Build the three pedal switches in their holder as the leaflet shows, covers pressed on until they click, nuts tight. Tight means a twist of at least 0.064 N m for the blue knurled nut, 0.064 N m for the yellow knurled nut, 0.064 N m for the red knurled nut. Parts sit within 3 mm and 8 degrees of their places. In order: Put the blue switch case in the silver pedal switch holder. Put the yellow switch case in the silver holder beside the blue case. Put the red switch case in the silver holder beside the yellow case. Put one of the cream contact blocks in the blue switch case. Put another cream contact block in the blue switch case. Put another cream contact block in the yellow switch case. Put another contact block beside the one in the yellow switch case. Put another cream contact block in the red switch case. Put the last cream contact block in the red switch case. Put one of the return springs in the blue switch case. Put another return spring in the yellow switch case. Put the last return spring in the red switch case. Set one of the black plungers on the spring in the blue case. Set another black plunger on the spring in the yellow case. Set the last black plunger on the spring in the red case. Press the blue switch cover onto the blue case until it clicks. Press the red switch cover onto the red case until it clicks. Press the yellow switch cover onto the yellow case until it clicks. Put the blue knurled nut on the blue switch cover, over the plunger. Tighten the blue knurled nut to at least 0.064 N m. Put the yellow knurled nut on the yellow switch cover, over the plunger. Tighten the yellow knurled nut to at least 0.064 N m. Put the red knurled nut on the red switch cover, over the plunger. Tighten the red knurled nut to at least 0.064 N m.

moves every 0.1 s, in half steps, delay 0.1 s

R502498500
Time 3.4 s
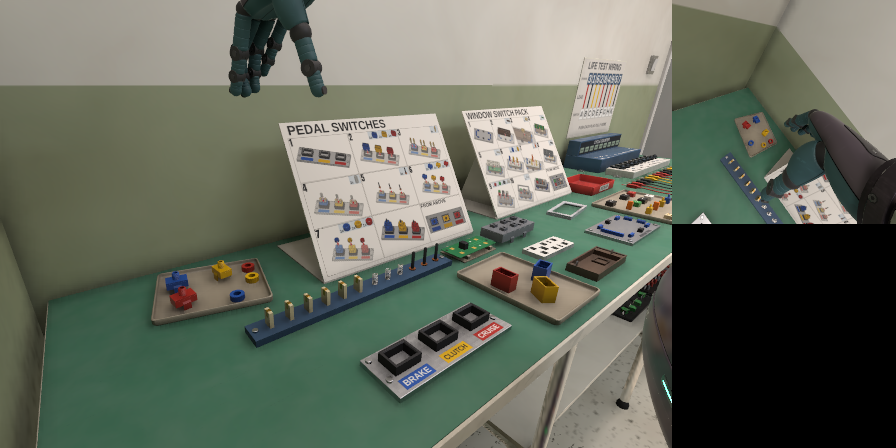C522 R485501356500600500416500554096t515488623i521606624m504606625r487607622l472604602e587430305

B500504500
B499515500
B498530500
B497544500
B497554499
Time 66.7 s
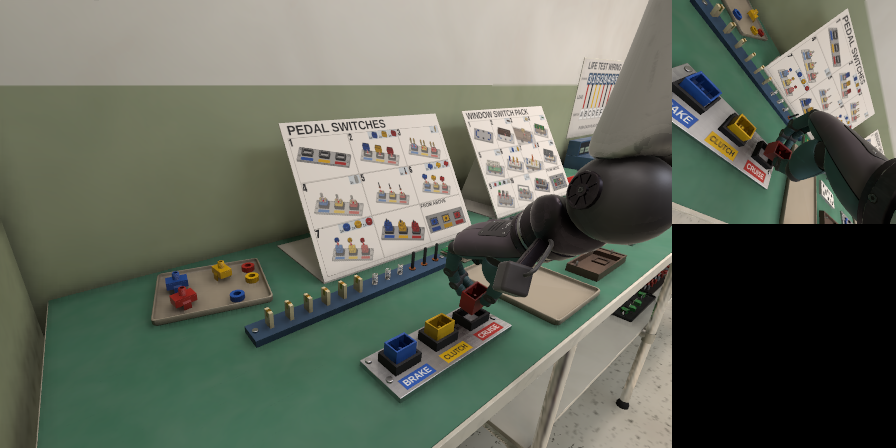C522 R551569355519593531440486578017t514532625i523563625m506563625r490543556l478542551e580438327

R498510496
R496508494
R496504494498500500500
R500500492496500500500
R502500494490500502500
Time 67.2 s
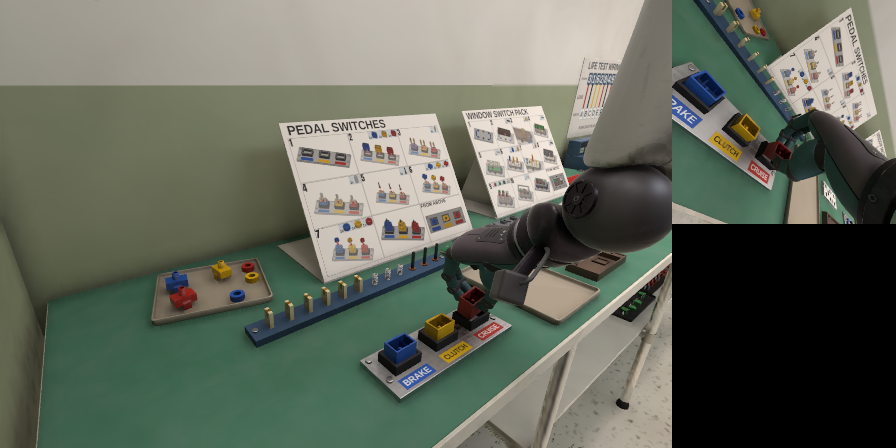C522 R550571355519593531439486578017t514532625i523563625m506563625r490543556l478542551e579440329

R502502498484500503500
R502502504480500505500
R502504506478498505500
R502506506476498505500
R502506506476500505500
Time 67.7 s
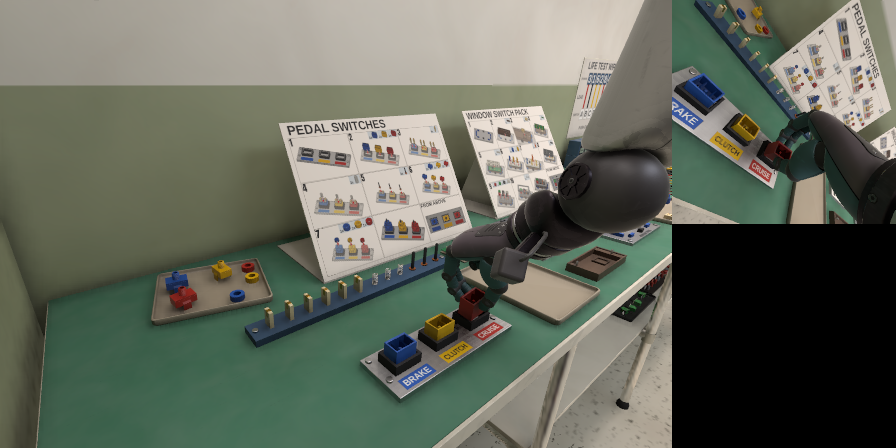C522 R550571355517596521440493579016t514532624i523563625m506563625r490543556l478542551e581437326

R502508506480500503500
R502512504486500503500
R500514502
R500516500496500500500
R498516498t505523492m499489496
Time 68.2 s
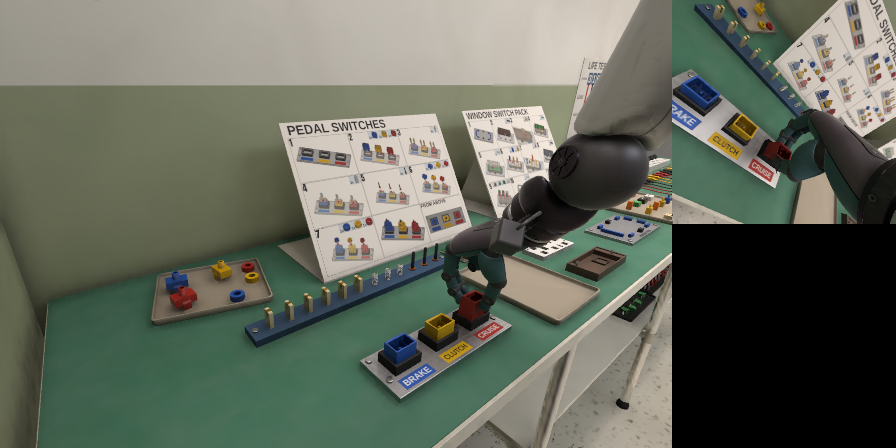C522 R551572357514599509440501580016t513531624i523562624m506563625r490543556l478542551e584435324

hold
hold
hold
hold
R498502498502502496500
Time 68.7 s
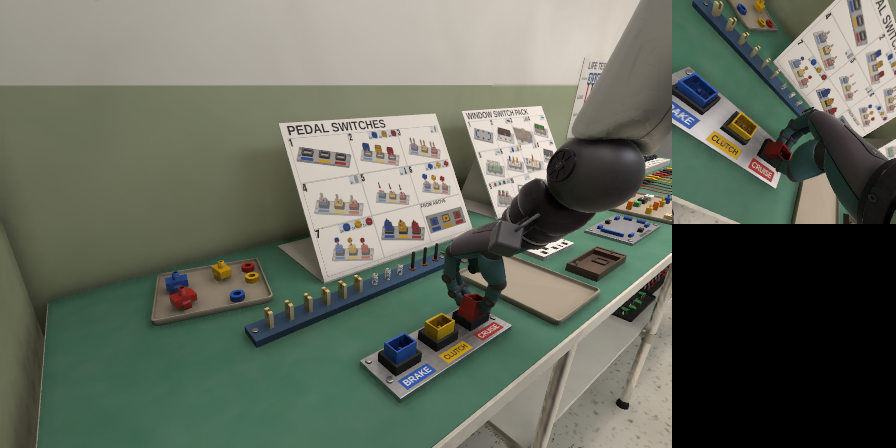C522 R551573357514599508440502580016t513531624i523562624m505562625r490543556l478542551e584436325

R498496500504502490500t507524492i499491497m500490496
R496494498507502486500
R496496498509502482500
R496496498511502484500
R496496498511500484500
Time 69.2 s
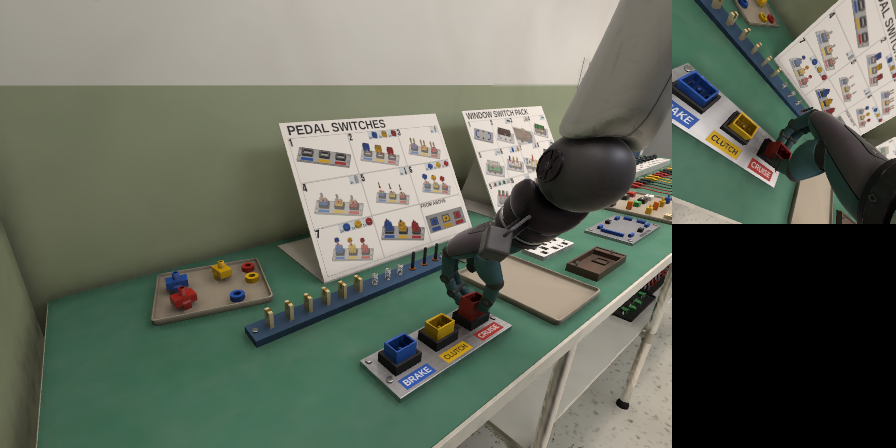C522 R551573357521597511441504581017t515531625i523563625m506562625r490543556l478542551e576435324

hold
R498496500506500494500
Rt503523492
hold
hold
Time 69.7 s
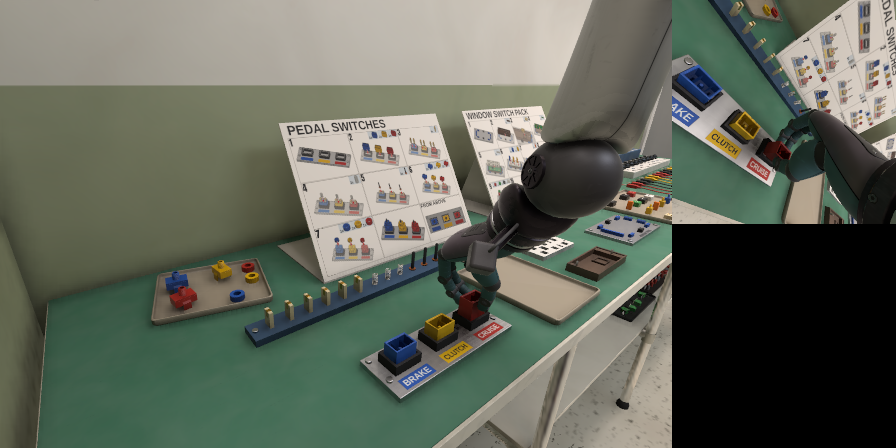C522 R551572357528595516441504581017t515531625i523563625m506562625r490543556l478542551e568434324

hold
hold
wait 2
R502500500502500502500
R502502498504500502500
R502506498504500504500
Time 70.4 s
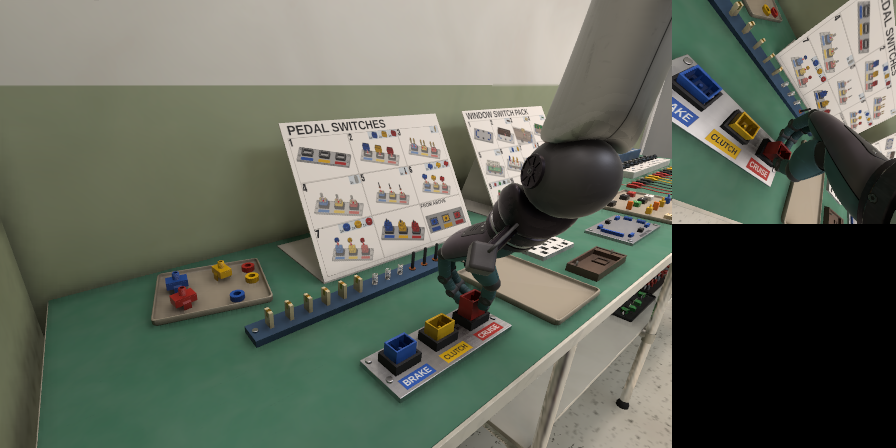C522 R551572357528595516441504581017t514531625i523563625m506563625r490543556l478542551e568434324

R502510498
R502512498
R500510500
R500508500
R500506500e504510508
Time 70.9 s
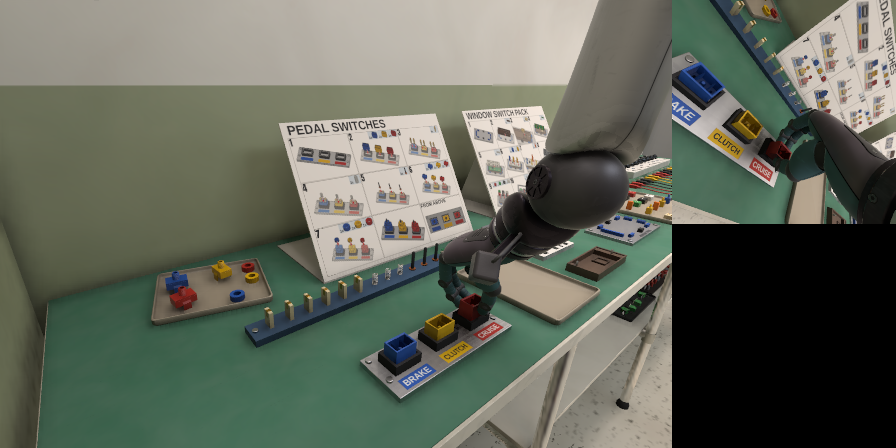C522 R551574357527595518441501581017t514531625i523563625m506563625r490543556l478542551e570437326

R502508498e504510508
Re504510508
R500500500
hold
hold
